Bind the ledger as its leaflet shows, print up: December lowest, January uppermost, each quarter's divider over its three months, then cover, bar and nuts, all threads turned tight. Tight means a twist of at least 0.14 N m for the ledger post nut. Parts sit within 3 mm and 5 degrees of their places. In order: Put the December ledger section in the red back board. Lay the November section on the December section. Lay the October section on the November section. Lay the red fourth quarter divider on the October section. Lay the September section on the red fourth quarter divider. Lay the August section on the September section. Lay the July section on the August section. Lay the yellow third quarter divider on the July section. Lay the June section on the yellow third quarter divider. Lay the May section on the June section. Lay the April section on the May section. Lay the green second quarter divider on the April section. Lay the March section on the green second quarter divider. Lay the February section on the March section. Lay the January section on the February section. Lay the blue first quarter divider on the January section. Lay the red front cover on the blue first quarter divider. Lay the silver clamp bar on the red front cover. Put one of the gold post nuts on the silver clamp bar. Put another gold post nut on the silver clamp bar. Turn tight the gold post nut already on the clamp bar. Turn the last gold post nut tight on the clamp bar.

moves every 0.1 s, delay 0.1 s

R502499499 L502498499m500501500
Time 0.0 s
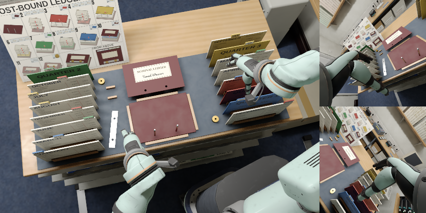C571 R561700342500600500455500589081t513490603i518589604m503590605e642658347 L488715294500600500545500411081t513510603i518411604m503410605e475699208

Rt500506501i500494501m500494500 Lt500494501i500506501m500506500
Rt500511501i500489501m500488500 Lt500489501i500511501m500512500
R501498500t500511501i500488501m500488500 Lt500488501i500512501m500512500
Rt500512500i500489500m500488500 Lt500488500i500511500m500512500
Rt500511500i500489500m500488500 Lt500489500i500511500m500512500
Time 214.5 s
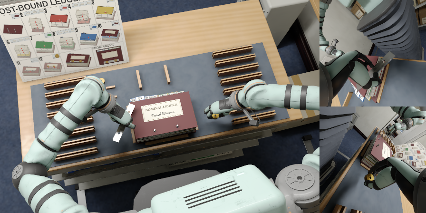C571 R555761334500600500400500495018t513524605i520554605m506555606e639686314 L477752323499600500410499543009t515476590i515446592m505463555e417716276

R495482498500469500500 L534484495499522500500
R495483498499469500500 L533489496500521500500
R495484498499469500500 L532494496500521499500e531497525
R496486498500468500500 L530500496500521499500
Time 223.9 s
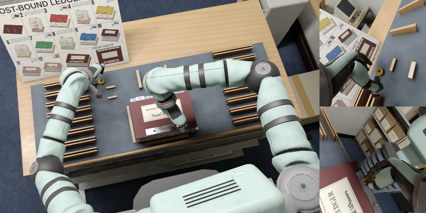C571 R520749323500600500556500417018t513524605i520554605m506555605e573687336 L448770372501600500469500405025t514486591i514435592m505463562e425724278

hold
R501499499
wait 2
Lt500501502i500497503m500500503
Lt500506509i501490510m499497517
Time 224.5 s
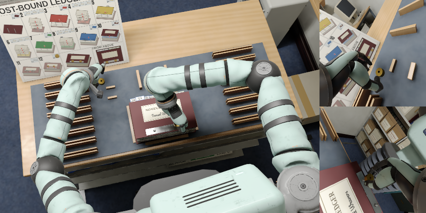C571 R520749323500600500556500417018t513524605i520554605m506555605e574687336 L448770372501600500469500405025t514486591i514435592m505463562e426724278

Lt500515513i503482513m499483534
Lt500521510i505482508m500455538
Lt500517504i505488502m501455524
Lt499509500m501466508
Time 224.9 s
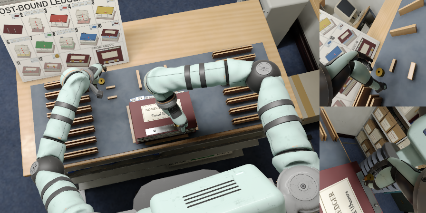C571 R520749323500600500556500417018t513524605i520554605m506555605e574687336 L448770372500600500469500405067t514504604i517414605m504435603e426724278

Lt499504499i502498500m501484500
hold
R501499499t501508498 Lt499495501i500502501m500502500
R502502499t502513496i499494498m499494498 Lt500489501i500507501m500509500
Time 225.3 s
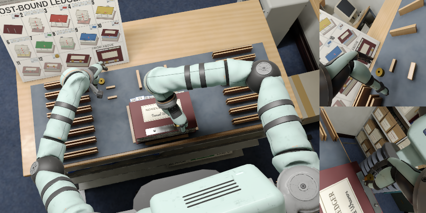C571 R520749323500600500556500417018t513524605i520554605m506555605e574687336 L448770372501600500469500405081t513510603i520412605m505411605e426724278

R502506498t502516495i499493498m499493498 Lt500488501i500512501m500512500
R502506498t501517494i499492497m499491497 Lt500488500i500511500m500511500
R502505499t501516495 Lt500489500i500509500m500512500
R501503500 Lt500489500i500510500m500512500
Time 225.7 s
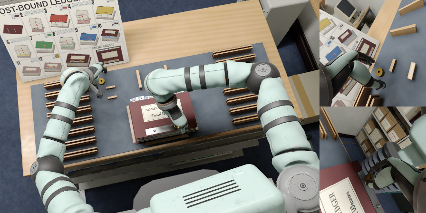C571 R521752323500600500557500417016t514525604i520553605m505554605e574689336 L448770372501600500469500405059t513496605i520425606m505425605e426724278

R501502499 Lt500495500i500510500m500505500
R501501499 Lt500496500i500504500m500505500
R501501499 Lt500497500i500503500
Lt500497499i500502499m500503499
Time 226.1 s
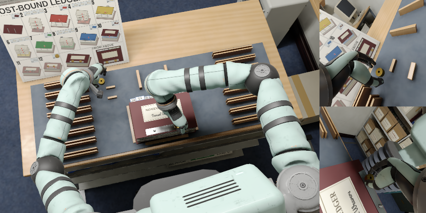C571 R520754323500600499556500417016t514525604i520553605m505554605e574690336 L448770372501600500469500405042t513488605i520434606m505434606e426724278

Lt500499500m500501500
Lt500498500i500503500m500502500
Lt500499500i501500500m500500501
Lm500499500
R501500499 L502501499i500499500m500499500
R501501499 L503505498t500501500
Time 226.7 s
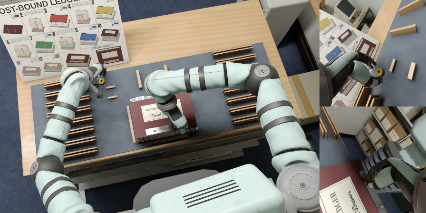C571 R521754323500600500556500417016t514525604i520553605m505554605e574691336 L449771372500600500469500405036t513485604i520436605m505436606e426724278

R501502499 L502506498
R501501499500502500500 L501507499
R501500499500520500500 L501505499
R501500499500542500500 L501502499
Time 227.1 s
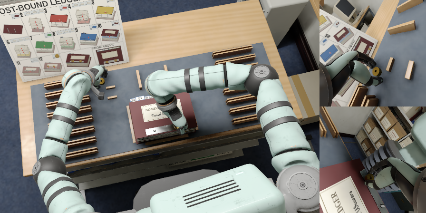C571 R520755323500600500552500414016t514525604i520553605m505554605e574691336 L449774372501600500469500405037t513485604i520436605m505436605e427725278

R502500499500552500500
R502499499500554500500t499516495 L501499499
R501499499500554500500
R501500499500554501500e544501492
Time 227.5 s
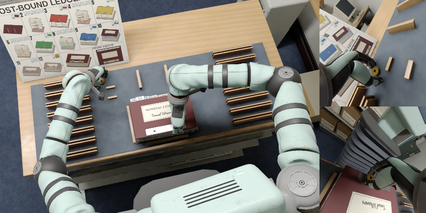C571 R521755323501600500476500403016t513525604i520553604m505554605e590694335 L449775372501600500469500405037t513486604i520436605m505436605e427725278

R501500500500554501500
R501500500500555500500
R501500501500554500500
R501500500500551501500e522498491
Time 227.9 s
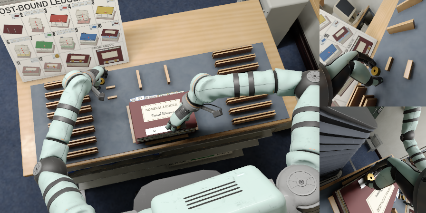C571 R521755323501600500412501453016t512525604i520553605m505555605e608693332 L449775371500600500469500405037t513486604i520436605m505436605e427726278

R501499500500534502500
hold
Rt502515495
hold
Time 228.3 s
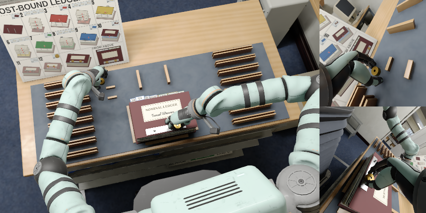C571 R521755323500600500400500491016t512525604i520553605m505555605e614693330 L449775372500600500469500405037t513486604i520436605m505436605e427725279

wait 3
L500499499
hold
hold
Rt501513496i499493498m500492497 Lt500498500i500502500m500502500
Rt500505499i499497500m500496499 Lt500495500i500505500m500505500
Rt500499500i500501500m500501500 Li500505500
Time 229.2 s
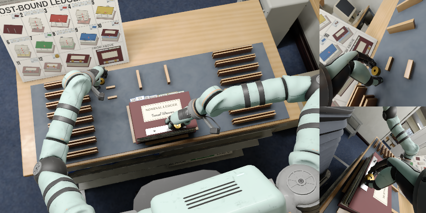C571 R521755323499600500400499490017t513525604i520554605m505555605e614693330 L449775372500600500469500405036t513485604i520437605m505436605e427725278

Rt500499500 Lt500496500i500505500m500505500
Rt500499500i500502500m500502500 Lt500496500i500505500m500505500
R500499500500501500500t500498500i500502500m500502500 Li500505500m500505500
Rt500495500i500504500m500504500 Lt500496500i500505500m500505500
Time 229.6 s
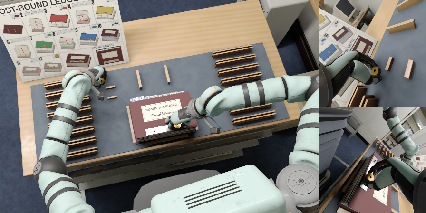C571 R521755323500600500400500491021t513523605i520556605m505557606e614693330 L449775372500600500469500405025t513480604i520443605m505443605e427725278

Rt500495500i500506500 Lt500496500i500505500m500505500
Ri500504500 Lt500498500i500505500m500505500
Ri500501500 Lt500497499i500502499m500501499
Lt500490497i499504498m500503498
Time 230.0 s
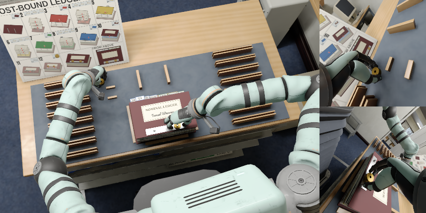C571 R521755323500600500400500491030t513518605i520561605m505561606e614693330 L449775372500600500469500405020t513479605i520447606m505447606e427725278

Lt501483495i499506497m500505497
Lt501483495i499507498m500507497
R500498499 Lt501488497i499505499m500506498
R500497499500498500500 Lt501489498m499505498
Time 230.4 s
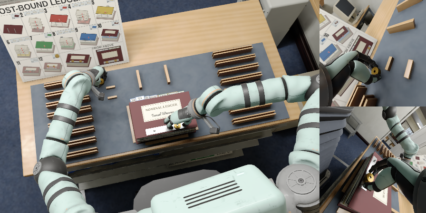C571 R521755323500600500400500491030t513518605i520561605m505561606e614693330 L449775372500600500469500405017t513477604i520448605m506447605e427725278

R500498499500482499500
R501499499501462499500
R500498499500450500500
R499498499499446500500
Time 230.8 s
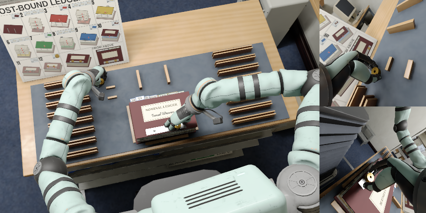C571 R521755323501600501411501454030t513518605i520561605m505561606e611690332 L449775372500600500469500405018t513477605i520447605m505447605e427725278

R499498499499446500500 L500498499t501489497
R499498499499446500500 L500495499
R499498498500445500500 L500491499
R500498498500445500500 L501487498
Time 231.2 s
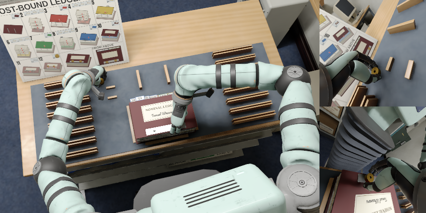C571 R521755323500600500474500403030t513518605i520561605m505561606e595693335 L449774372500600500469500405018t513477604i520447605m505447605e427725278

R500498498500446499500 L502486490500502500500
R500498498501446499500 L503488479500506500500
R501499498501445500500 L504487469500509500500t501488497i499506498m500506498
R501499499501445500500 L505483462500510500500t502486496i499507498m500507498
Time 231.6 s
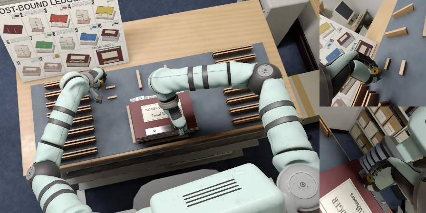C571 R520755323500600499554500416030t513518605i520561605m505561606e576691336 L450769366500600500463500407018t513477604i520447605m505446605e423725275

R501498499501445499500 L506480458500510500500t502485495i499508497m500507497
R501498499501446499500 L507479454499510500500
R501499499501446500500e485493498 L507478453499510500500t501485495
R501499499501445500500e489490499 L507477453499510499500m500507497
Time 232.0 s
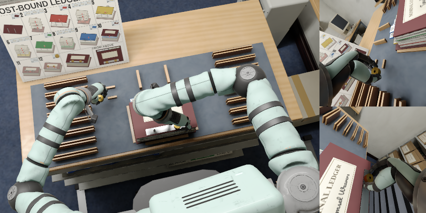C571 R520755323500600499599500484030t513518605i520561605m505561606e565689334 L452761347499600501450500413017t513477604i520448605m505447605e413723262

R502499499501446499500e498491501 L508478452499510499500
R502498499500447500500e507500502 L507479452499511500500
R502499500500447500500e517508503 L507482456499511500500
R502499499500447500500 L507485462499510499500
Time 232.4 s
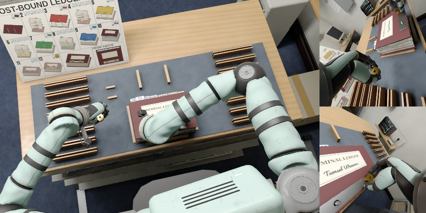C571 R520755323500600500578500563030t513518605i520561605m505561606e564686335 L455752326499600501437501422017t513477604i520448605m505447605e404717248

R502498499501463500500 L506491469499510499500
R502499500501486501500 L504496476499510500500
L502498485499507500500
hold
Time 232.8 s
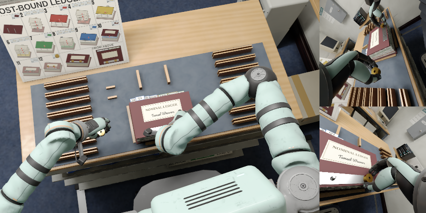C571 R521754323500600500543500590030t513518605i520561605m505561606e573693335 L457749314500600501427500432017t513477604i520448605m505447605e400711239

R500499499 Lt501488497i499506499m500506498
Lt501490498i499505499m500505499
Lm500505498
Lt501489497
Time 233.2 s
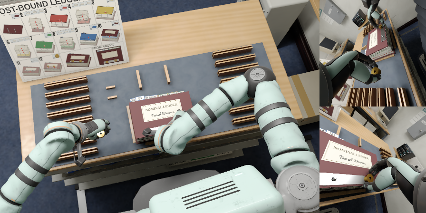C571 R520755323500600500544500590030t513518605i520561605m505561606e573693335 L457749313500600500426500433018t513477604i520448605m505447605e400711238

L502498499
L502498499
hold
hold
R501500499t500504500i500497500m500495499
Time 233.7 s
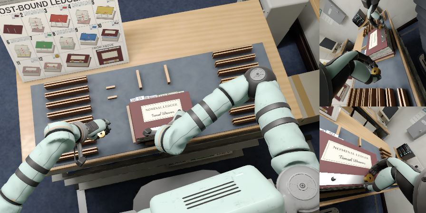C571 R520755323500600500544500590030t513518605i520561605m505561606e573693335 L457749313500600500426500433017t513477604i520448605m505447605e400711238

R501501499t500506500i500496500m500494499
Ri500496500m500494500
Rt500502500i500496500m500495500
R502499499t500499500i500496500m500495500
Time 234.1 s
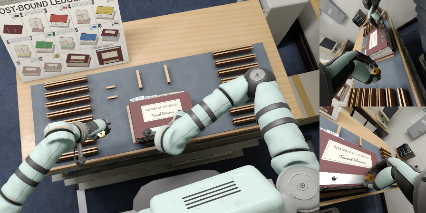C571 R520755323500600500544500590021t513522605i520557605m505555605e573694335 L457749313500600500426500433017t513477604i520448605m505447605e400711238

Ri500496501m500500499
Ri500496500
Rt500504499i499499499m500498499
Rt500511498i499497499m500494499
R501499499500504500500i499497499
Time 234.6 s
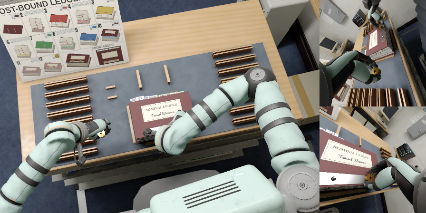C571 R520755323500600500544500590020t513521605i520554605m505554605e573694335 L457749313500600500426500433017t513477604i520448605m505447605e400711238

R501499499500523500500t501511497i499495498m500494498
R501499499500543500500t501512497
R500498499500552500500i499494498m500494497
R501498500500554500500t501514496m499493497
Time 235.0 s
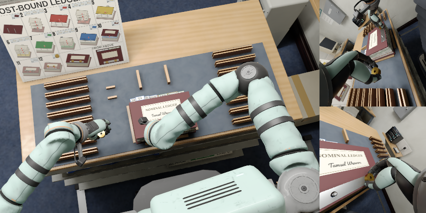C571 R520755323500600500579500562018t513523604i520554605m506553605e565686335 L457749313500600500426500433017t513477604i520448605m505447605e400711238

R501498500500554500500t502515496i499493498m499491497e490490498 L502498499
R501498499499554500500t502516495i499493498
R502498499499554500500
R501498499500553500500m500491496
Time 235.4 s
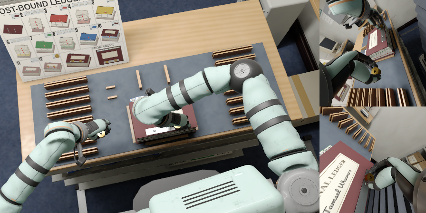C571 R520755323500600500598499482017t513523604i520553605m505553605e560681334 L457749313500600500426500433017t513477604i520448605m505447605e400711238

R501498499500553501500
R501498499500553501500
R501498499500554500500t502513496m500492497
R502499499500554500500t502514496
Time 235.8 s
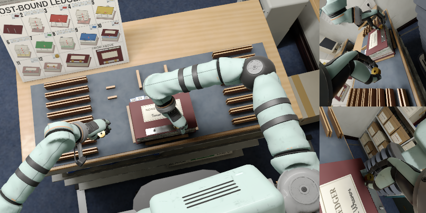C571 R520755323500600500553500415017t513523604i520553605m505553605e568681336 L457749313500600500426500433017t513477604i520448605m505447605e400711238

R502498499500553501500t501513496i499494498e541500503 Lt502489497
R501498500500553501500t501515496i499493498
R502498500500553501500m499491496
R502498499500553501500e542492495
